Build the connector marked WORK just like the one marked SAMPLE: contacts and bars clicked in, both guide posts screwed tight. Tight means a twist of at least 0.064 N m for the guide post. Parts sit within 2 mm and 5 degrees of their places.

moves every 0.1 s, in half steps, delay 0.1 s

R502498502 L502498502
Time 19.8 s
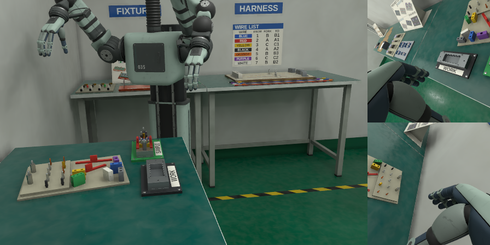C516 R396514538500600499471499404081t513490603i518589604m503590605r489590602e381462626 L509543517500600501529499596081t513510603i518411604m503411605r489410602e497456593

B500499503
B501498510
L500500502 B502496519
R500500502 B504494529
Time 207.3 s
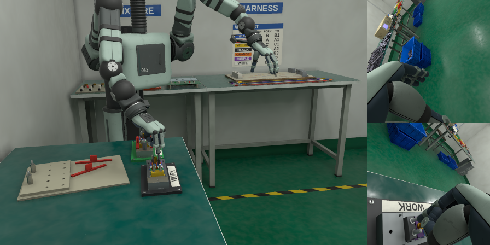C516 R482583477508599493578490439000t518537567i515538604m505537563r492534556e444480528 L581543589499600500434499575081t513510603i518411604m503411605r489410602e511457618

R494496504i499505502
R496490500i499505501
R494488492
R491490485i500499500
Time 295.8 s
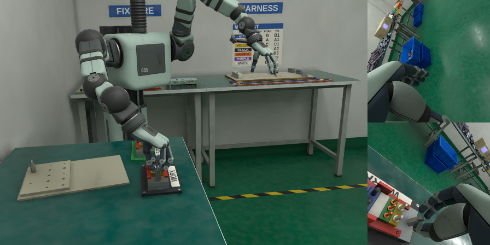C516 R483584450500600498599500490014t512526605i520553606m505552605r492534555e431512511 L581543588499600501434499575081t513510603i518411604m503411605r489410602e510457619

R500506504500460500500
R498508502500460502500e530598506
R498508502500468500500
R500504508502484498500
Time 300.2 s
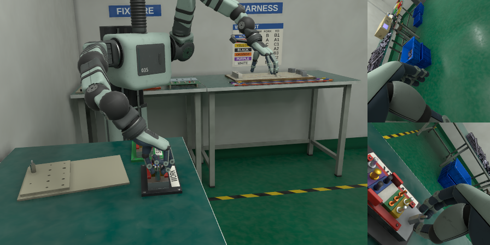C516 R483585450500600498599500514015t512525604i520553605m506553605r492533555e432524511 L581542588500600501434499575081t513510603i518411604m503411605r489410602e510457619

Rt501501501i500499501m500497500
Rt501504501i500496501m500495500
R498494506498502500500i500495500m500494500
Rt500506500i500493500m500494500
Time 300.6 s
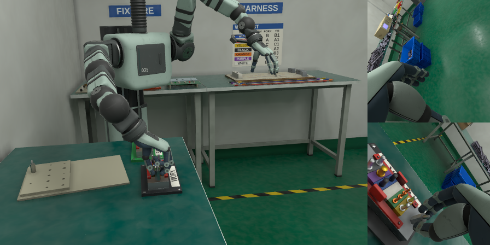C516 R483586450500600499598500519011t513527605i520552606m506549606r492533555e437531512 L581542588499600501434499575081t513510603i518411604m503411605r489410602e510457619

R500496504500506500500t500501499i500493499m500499499
R502498506500524500500t500505498i499497499m499497498e472450491
R500498506500542500500t501512496i498496498m499495497r500501498
R498496508500550498500t501516495m499495498r500500497
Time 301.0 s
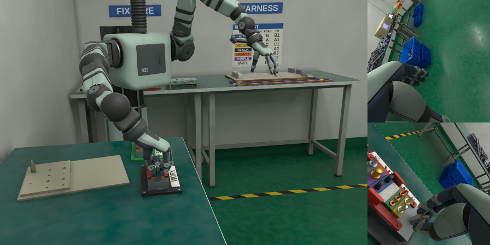C516 R483586450500600499600501507007t512527605i520547606m505547605r492534555e433526511 L581543588499600501434499575081t513510603i518411604m503411605r489410602e510457619

R500496506500550498500t502512496m500496498
R504496506500562500500t503512496i499495498m500496498r500500498e521422517
R504496504500588500500m500495498r500500498
R502496504500610500500t504513496i499494498r500500498
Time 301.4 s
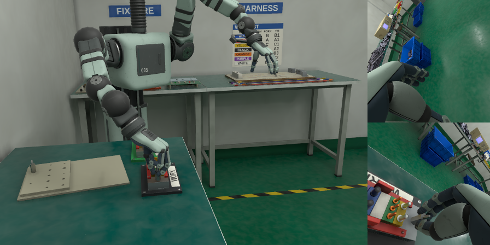C516 R483586450500600499594500465005t511530604i520548605m505546605r492534552e431506512 L581542588500600501434499575081t513510603i518411604m503411605r489410602e510457619

R502496506500618500500t504515495m500494497r500500498e558438537
R502498504500618500500t504516494i498493497r500500498
R504498504500618502500i498492497r500500498
R504496504498618502500i498491497m500493497r500501498
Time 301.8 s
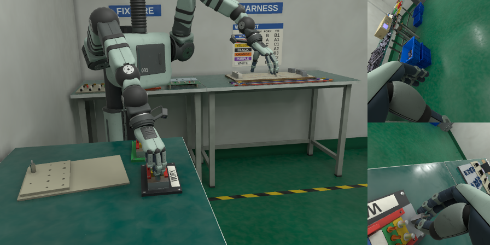C516 R483586450501600500536500407004t512530604i520548606m505546605r492534550e442492519 L581543588499600501434499575081t513510603i518411604m503411605r489410602e510457619

R502496502498620502500t503515495r500501498
R502496502498600500500
R502496504498556498500
R502494504500518498500t501509497i499496498m500497498
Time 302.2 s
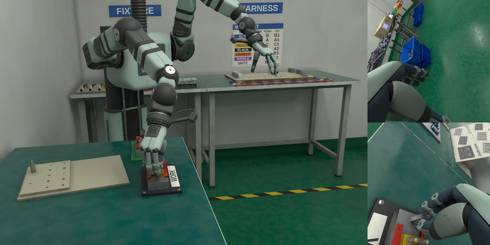C516 R483586451500600499462499407004t512530605i520548606m505545605r492535548e458500525 L581543588499600501434499575081t513510603i518411604m503411605r489410602e510457619

R502492502t500501500i500499500m500499500
R502488502500476500500t500499500i500501500m500501500r500500501
R502480502500430500500
R502476502502396500500t500500499i500501499m500501499
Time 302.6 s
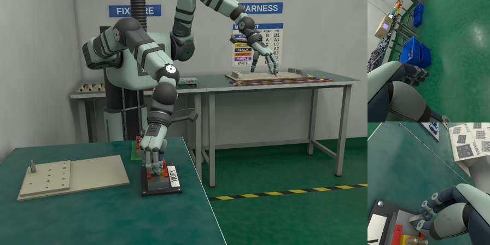C516 R483585450500600499472499404008t512528605i520549606m505547606r492535548e459500525 L581543588499600501434499575081t513510603i518411604m503411605r489410602e510457619

R500480504502382498500t500499500i500502500m500501499
R498490504502380498500t500496500i500505500m500505500r500499502
R498496502500380500500t500498500i500504500m500505500r500499504
R500502502500382500500r500499505
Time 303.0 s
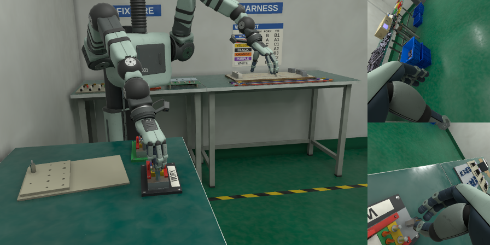C516 R483581450500600499562499421013t512526605i520553606m505551605r492534550e438490519 L581542588499600500434499575081t513510603i518411604m503411605r489410602e510457619

R500510502500382500500m500502500r500500504
R498514504500394500500r500500503
R494512506500424500500e476596471
R494510506500450500500e483578483
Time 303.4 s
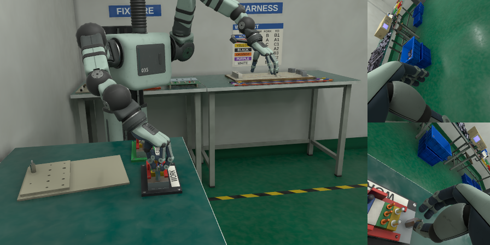C516 R483583450500600499598500482014t512526604i520553605m505553605r492534555e431508512 L581543588499600501434499575081t513510603i518411604m503411605r489410602e510457619

R498506504500460500500r500500501e493574488
R500508504500462502500
R500508502500464502500e526592503
R500508502500466500500e545592514
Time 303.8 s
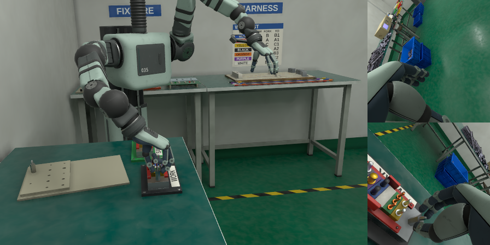C516 R483585450500600498600500507014t512526604i520553605m505553605r492534555e431519511 L581542588500600500434499575081t513510603i518411604m503411605r489410602e510457619

R498504506500480498500e531558512
Rt500501500i499498500m500499500
Rt500505500i499495500m500496500e498494500
Ri500495500
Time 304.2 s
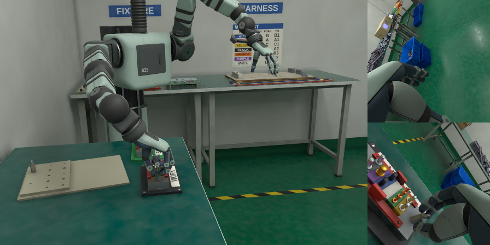C516 R483586450500600499598500519013t512526604i520553605m505552605r492534556e436531512 L581543588499600501434499575081t513510603i518411604m503411605r489410602e510457619

R500496508500502500500t500505500i500495500m500496500
R500496506500506500500t500499500i500500499m500496501
R502496504500520502500m500495500
R502496506500538500500t501503499i500497499m500500499
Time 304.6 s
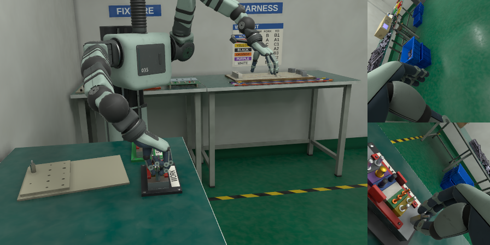C516 R483586450500600499599500515008t512528605i520550606m506547606r492534556e434528512 L581543588499600501434499575081t513510603i518411604m503411605r489410602e510457619

R500496508500548498500t501509498i499494499m500499498r500500499
R498498508500552498500t502515496i499492499m499497498r500500497e498424506
R502498506500562500500t502512496i499494498e523426515
R504498506500586500500t503512496i499493498m499495498
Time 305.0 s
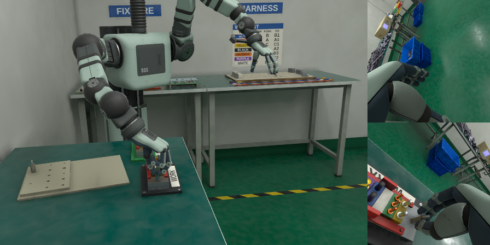C516 R483586450500600499598499480005t511530604i520548606m505547605r492534554e430511511 L581542588500600501434499575081t513510603i518411604m503411605r489410602e510457619

R502498504500608500500t504514495i498493497m500494497r500500498
R502498506500616500500t505516494r500500498e556438537
R502498506500618502500i498492497r500500498
R502498504500618502500r500500498
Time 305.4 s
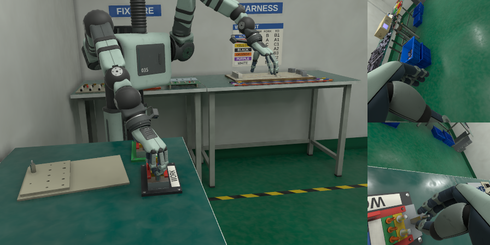C516 R483586450501600499557499418004t511530604i520548605m505546604r492534551e438494517 L581543588499600501434499575081t513510603i518411604m503411605r489410602e511457619

R504498504500618502500t504515495r500500498
R504496504498620500500
R504496504498604500500r500501498
R504496504500560500500
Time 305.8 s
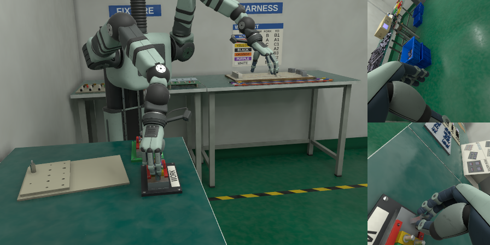C516 R483586450500600499476499403004t511530604i520547605m505546604r492534549e454496524 L581543588499600501434499575081t513510603i518411604m503411605r489410602e510457619

R502498504500520500500
hold
Rt506516494r500501499
R502496504t503510497i499495498m500497498
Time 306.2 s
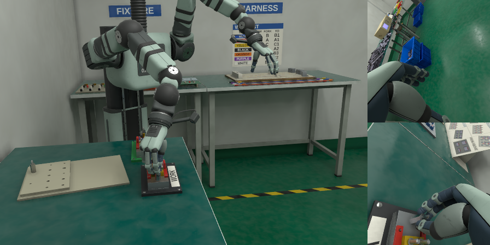C516 R483586451500600499460499408004t511530604i520547605m505546604r492535548e460502525 L581542588499600501434499575081t513510603i518411604m503411605r489410602e510457619

R502494504500502500500t500502500i500499500m500499500r500500501
R502490502500484500500t500499500i499500500m500501500r500499501
R502482502502438500500t500499500i499500500
R500478502502398500500i500501499m500501499
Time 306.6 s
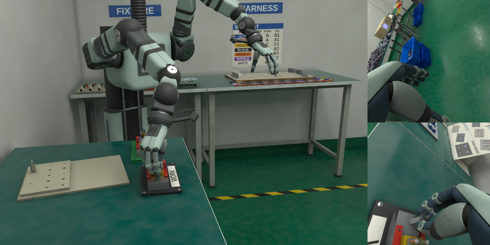C516 R483584450499600499478499403008t510528605i520549606m505548605r492535548e456497525 L581543588499600501434499575081t513510603i518411604m503411605r489410602e510457619

R498480504502382498500t500500499
R498488504502380498500t500497500i500504500m500504500r500500501
R500494502500380498500t501497500i500504500r500499504
R500500502500380500500t502498500m500504501r500499505
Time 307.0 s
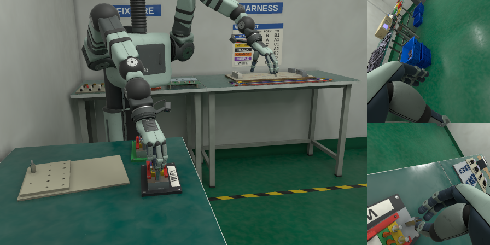C516 R483581451500600499550499414011t510527604i520551605m505550604r492534549e442490521 L581542589499600500434499575081t513510603i518411604m503411605r489410602e510457619

R498508502500382500500r500499505
R496512504500392500500
R494512504500420500500m500501500r500500502e474598471
R494510504500448500500e483582481
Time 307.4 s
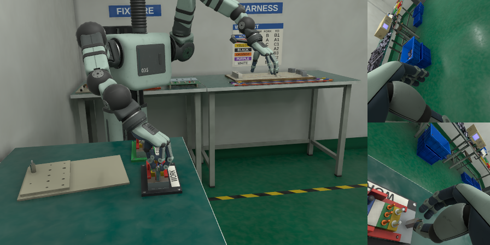C516 R484583450500600499597500476014t512526604i520553605m505552605r492533554e433503513 L581543588499600501434499575081t513510603i518411604m503411605r489410602e510457619

R498506504500462500500e495572488
R500508506500464500500
R502508504500462500500e520588503
R498508500498464502500e541594512
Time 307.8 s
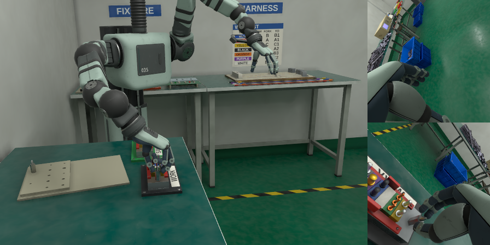C516 R483585450500600498600500509014t512526604i520553605m505553605r492533555e432523511 L581542588499600500434499575081t513510603i518411604m503411605r489410602e510457619

R498504504500476500500e539564516
R499500510m500499500
Rt500504500i500497500m500496500
R498494506500502500500i500496500
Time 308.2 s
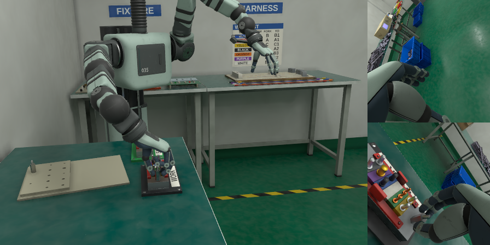C516 R483586450500600499598500520014t512526604i520553605m505552605r492533555e436530512 L581543588499600501434499575081t513510603i518411604m503411605r489410602e510457619

Rt500504500m500495500
R500498506500504500500t500504500i500496500m500495500
R502496504498518500500t500499500i500501500m500495500
R502496506498536500500m500497500
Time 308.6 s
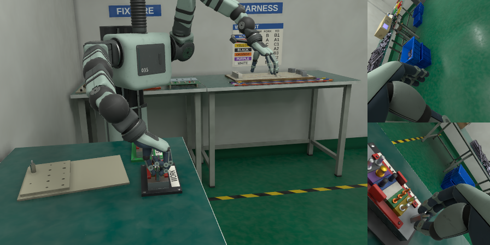C516 R483586450500600499599500517007t512529605i520549605m505547605r492533555e435530512 L581543588499600501434499575081t513510603i518411604m503411605r489410602e510457619

R500496508500548500500t501507498i499498499m500499499
R498498508500552500500t502514496i499494499m499498498r500500498e498420504
R500498508500558500500t503516495i499493498m499496497e515428511
R504498506502580498500i499494498m499494496r500500497e525420521
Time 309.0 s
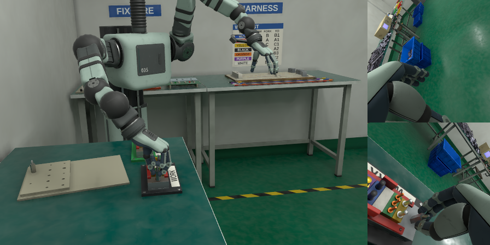C516 R483586450500600498598500482005t511530604i520549605m505547605r492533554e430512511 L581542588500600501434499575081t513510603i518411604m503411605r489410602e510457619

R504498506502604498500t504515494i498493497m500493496
R504496506500616500500m500494497r500500498e554430537
R504498506500618502500m500495498r500500498
R506498504500618502500t504513495i498491497m500497499r500500498
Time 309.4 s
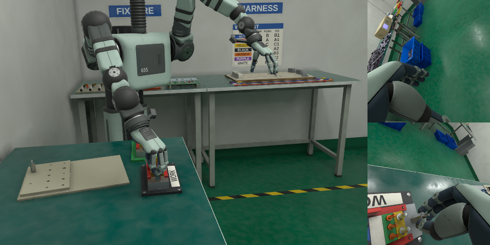C516 R482586450501600500560500420003t511531604i520549605m505544603r492533551e437495517 L581542588500600501434499575081t513510603i518411604m503411605r489410602e510457619

R506496504498618502500
R504496502498620502500r500501498
R504496502498610502500
R504496504498570500500
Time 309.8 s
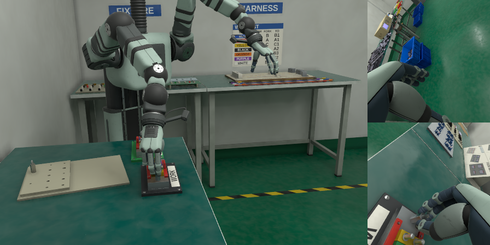C516 R483586451500600499479500402003t511530604i519548605m505543603r492534549e453496523 L581543588499600501434499575081t513510603i518411604m503411605r489410602e510457619

Rt503511497i499495498m500499500
R502494502t501503499i500498499m500499500
R502488502500488500500t500499500i500501500m500501500r500500501
R502482500502446500500
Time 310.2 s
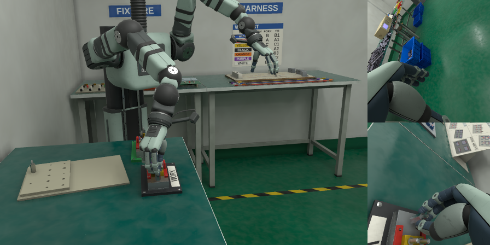C516 R483586451500600499461499408004t511529604i520549605m505543604r492534549e460502525 L581542588499600501434499575081t513510603i518411604m503411605r489410602e510457619

R504478502502404500500i500501500m500502500
R504480504502382500500t501500500i500501500
R502488506502380500500t501497500i500503500m500506500r500499501
R502492504500380498500m500507501r500499503
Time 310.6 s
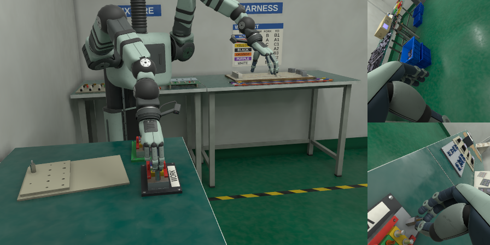C516 R483582450499600499527499404006t511528604i520550605m505545604r492534549e447491522 L581542589499600500434499575081t513510603i518411604m503411605r489410602e510457619

R502498502500380498500t501498500m500507501r500499505
R502506502500380500500r500500504
R500512504500386500500r500500503
R498512504500414500500
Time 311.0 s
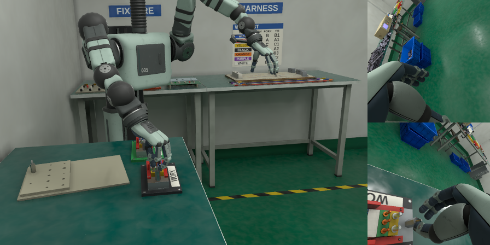C516 R484582450500600499590499457014t512526604i519552605m505552605r492533554e434496516 L581543588499600501434499575081t513510603i518411604m503411605r489410602e510457619

R496510504500444500500e483582483
R500506504500458500500e489572487
R500506504500462500500
R500506504498464500500
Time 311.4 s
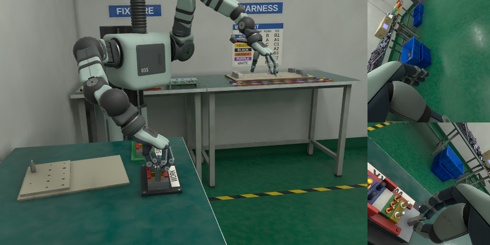C516 R483584450500600499600500498014t512526604i519552605m505553605r492533555e430513511 L581542588500600501434499575081t513510603i518411604m503411605r489410602e510457619

R500508502498464502500e540594510
R498506504500474500500e539574514
Rt501499500m500501500
Rt501503500i500497500m500497500e504498500
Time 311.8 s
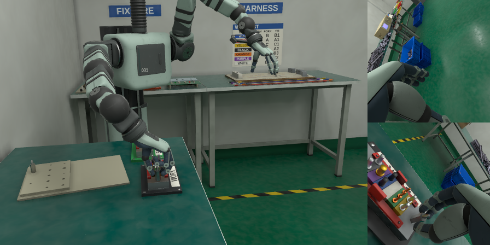C516 R483586450500600499598500519014t512526604i519552605m505553605r492533555e436530512 L581543588499600501434499575081t513510603i518411604m503411605r489410602e510457619

R500494508t500504500i500496500m500496500
Ri500496500
R500496506500502500500t500502500i500495500m500496500
R502498504500514500500t500499500i501500500m500496500
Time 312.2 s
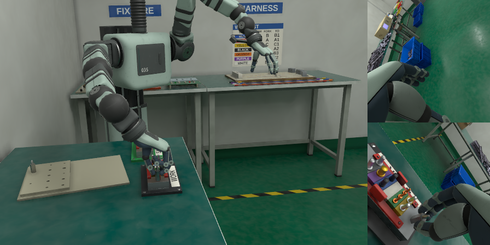C516 R483586450500600499598500519009t512528604i520550606m505549605r492533555e435529512 L581542588500600501434499575081t513510603i518411604m503411605r489410602e510457619

R502498506500530500500m500496500
R498496508500542500500i500501500m500496501
R498496508500546500500m500496500e492424502
R498498506500548500500t501506499i499497499m500498499e510438509
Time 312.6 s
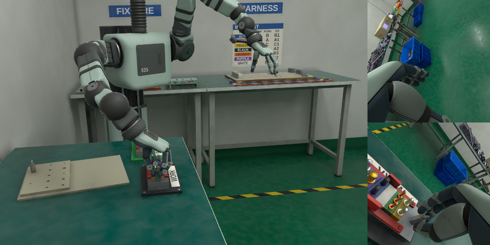C516 R483586450500600499600500492009t512526604i520550606m505546607r492533555e430514511 L581542588499600501434499575081t513510603i518411604m503411605r489410602e510457619

R502500506500562498500t502512497i499493498m500495496r500501498
R502498506500590498500t502517494i498491497m500492495r500500497e531414524
R500498506500610500500m500493496
R502498506500618502500r500500498
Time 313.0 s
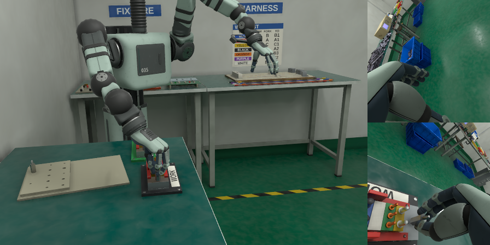C516 R483586450501600499577499436005t512529604i520548605m505546605r492534553e436496516 L581542588500600501434499575081t513510603i518411604m503411605r489410602e510457619

R502498506502618502500t502514495r500500498
R502498504500618500500r500500498
R502498504500618500500
R502496504498620502500t502514495m499492496r500500498
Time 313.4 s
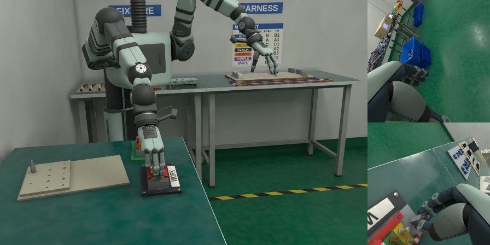C516 R483586450500600499513499401005t512530604i520548605m505546605r492534551e446493521 L581543588499600501434499575081t513510603i518411604m503411605r489410602e510457619

R502496504498596502500
R502496506500548500500
R502498504500514498500i499492497m500493497r500501498
Rt502510497i499494498m500496498
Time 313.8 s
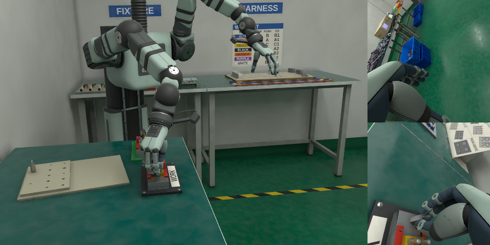C516 R483586451499600499460499408004t512530604i520548605m505545605r492534549e460502525 L581543588499600501434499575081t513510603i518411604m503411605r489410602e510457619

hold
R502496504t501505499i499497499m500498499
R502494504500500500500t499500500i499500500m500499500r500499501
R500488502500476500500t500499500m500500499
